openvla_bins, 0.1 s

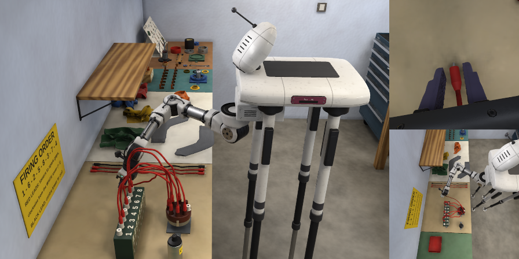R -344 263 1928, -36 72 59, 42 -44 79, 26. Base. Camera 1202, 0 -87 -49

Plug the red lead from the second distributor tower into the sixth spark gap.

129 131 129 128 128 128 60 128 128 128
